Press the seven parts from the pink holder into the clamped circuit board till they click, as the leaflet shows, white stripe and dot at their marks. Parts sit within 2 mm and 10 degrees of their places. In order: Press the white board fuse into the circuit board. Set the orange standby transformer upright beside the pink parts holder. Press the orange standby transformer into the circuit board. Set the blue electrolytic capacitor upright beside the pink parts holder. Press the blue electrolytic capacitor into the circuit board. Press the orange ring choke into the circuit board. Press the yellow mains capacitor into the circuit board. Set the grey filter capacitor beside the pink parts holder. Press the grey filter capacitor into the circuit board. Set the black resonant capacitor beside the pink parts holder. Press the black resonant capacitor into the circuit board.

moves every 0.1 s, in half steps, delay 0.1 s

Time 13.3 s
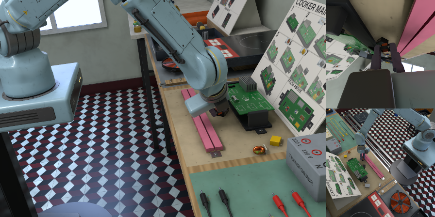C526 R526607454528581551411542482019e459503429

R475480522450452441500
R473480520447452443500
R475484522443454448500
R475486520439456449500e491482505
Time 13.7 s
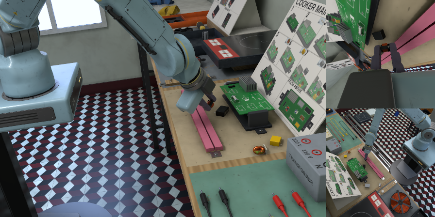C526 R520603459548581534449558436019e448499421

R475486520438458451500
R475486520436458455500
R478490517440464463500
R484494515447472470500
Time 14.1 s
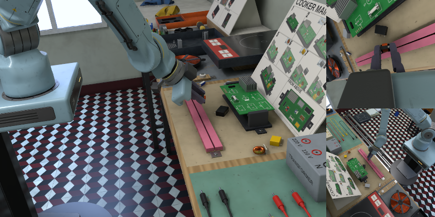C526 R515600463567572517493529405019e449494425

R489510508465484481500
R494522503480492489500
R498518500
hold
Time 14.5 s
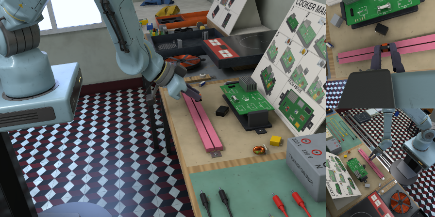C526 R512601465576565508510501400019e455494433

R500500500500500500500
hold
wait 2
R500506500
R500512500498502500500
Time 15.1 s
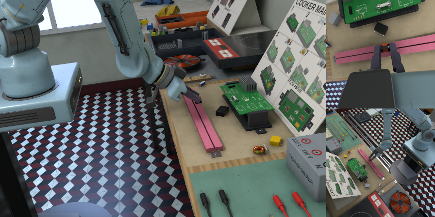C526 R512602465576564507510500400019e456495432

R498518500
R498520500496502499500
R498520498e511524494
R498520500498502500500e509522495
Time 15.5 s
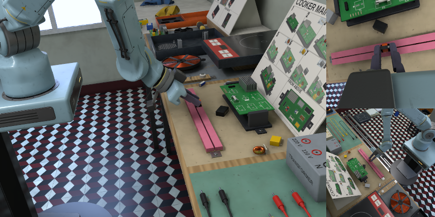C526 R512605465576564505509498400019e458498433

R498520500498502500500e512520496
R498520500
R500516498
R500512500
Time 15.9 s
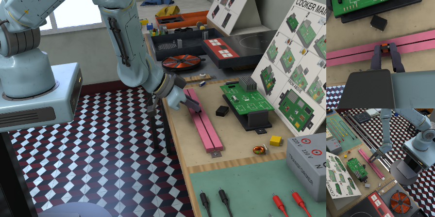C526 R512610465576564504508496400019e461503431

hold
hold
R500504500
R500500500
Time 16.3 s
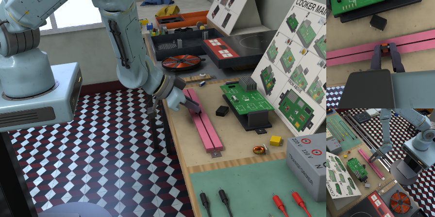C526 R512610465577563503508496400019e461504431

R502500500
R502502500
R502506502
R500508502
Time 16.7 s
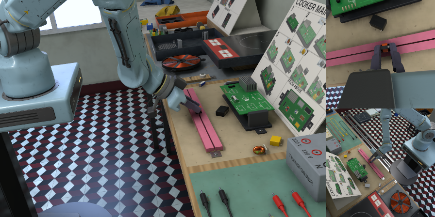C526 R512610465576564504508496400019e461503432

R500506500
hold
hold
R500502500500500500510
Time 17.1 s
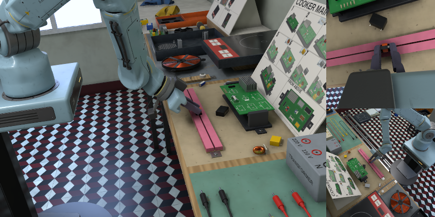C526 R512611466576564504508496400019e462504431

R500502500500500500507
R502500500
hold
hold
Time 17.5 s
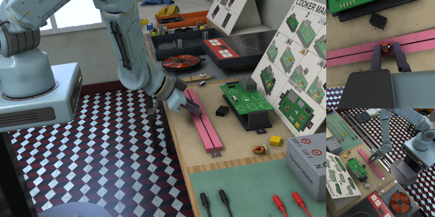C526 R512611466576564504508497400026e462504431

hold
R499498504499500506503
R499496506498500514500
R499496506496500527500
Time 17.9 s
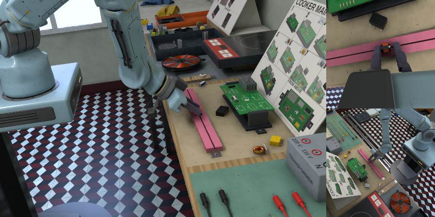C526 R512611466574567503508496400029e462503432

R498498502496500537500
R498498502497500543500e500444569
R496500501497500547500
R496500501497500547500
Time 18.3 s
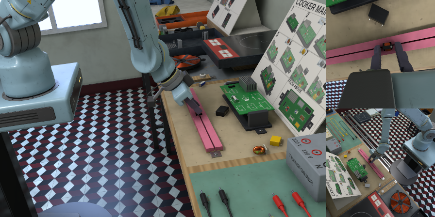C526 R511611466553585502509497400029e462493445

R498500502495500543500
R498500502497500543500
R500498502496500541500
R500498500495500543500e526514603
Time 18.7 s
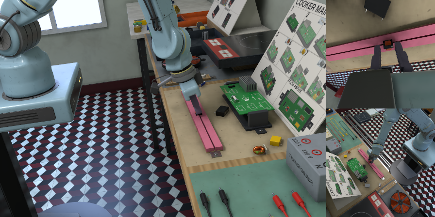C526 R511611467523597501509499400029e467486467

R498500500495498547500
R495500497493500550500e530538548
R495500497494500552500
R495500497494500552500
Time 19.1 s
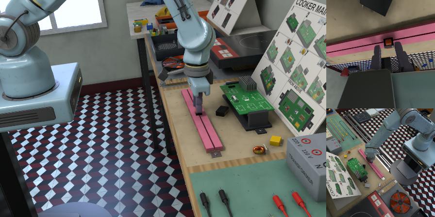C526 R511610467489599498510499400029e473491484

R498500498495500545500
R498500498495500535500
R498502498497500523500
R498502500500500510500
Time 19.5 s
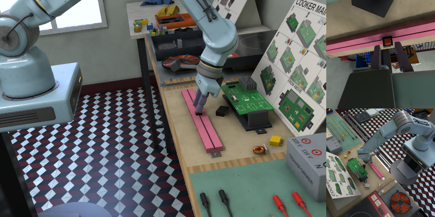C526 R510610467460592496510500400029e479502488

hold
hold
hold
R499504496500502500500
R501508494
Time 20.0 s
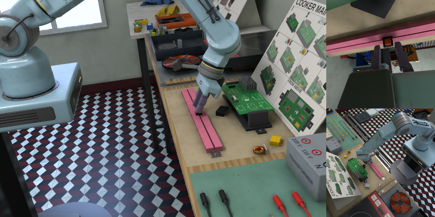C526 R510610467458591496510500400029e480503488

R501508494500502500500
R501506496
R501502496
hold
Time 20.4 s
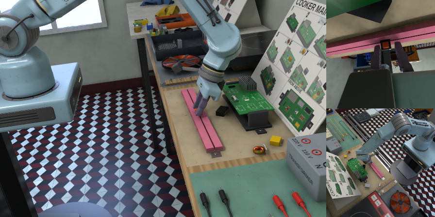C526 R510612465458591496509500400029e481505487

R500500500
R500500500500500500471
hold
hold
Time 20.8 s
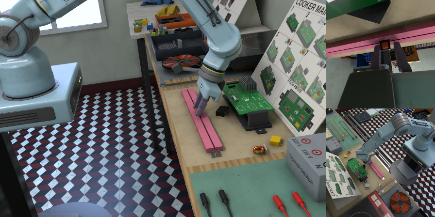C526 R510612465458591496509500400022e481505487

hold
hold
hold
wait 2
R502482502502498500500
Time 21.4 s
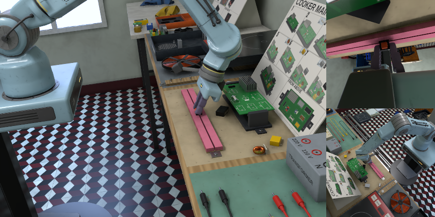C526 R510612465458591496509500400019e481505487

R502466502506490497500
R507468505513472492500
R511482508521454489500
R515490508524440486500
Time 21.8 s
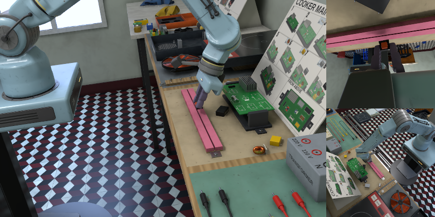C526 R511606466461592497519505402019e478500486

R519490507526432482500
R520492509523428480500
R522492509523424480500
R519492507519424481500
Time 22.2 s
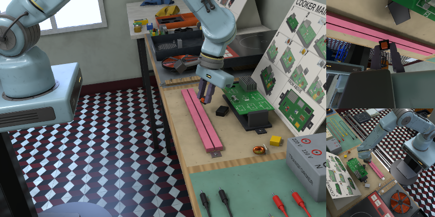C526 R515604468474597497564515425019e475494479

R521492505515424479500
R524492509513424478500
R525492506511424478500
R523494505507424479500
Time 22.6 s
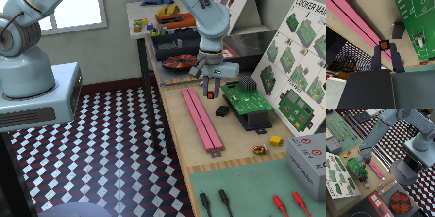C526 R520603469490600499596509475019e471491472

R525494506503422479500
R527494506501422478500
R527492506499424478500
R529492506494424477500
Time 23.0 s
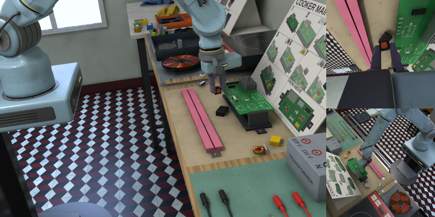C526 R525601470506600500594494533019e469489465

R530492508490424477500
R530492510486424478500
R532492509484424476500
R532492509482426476500
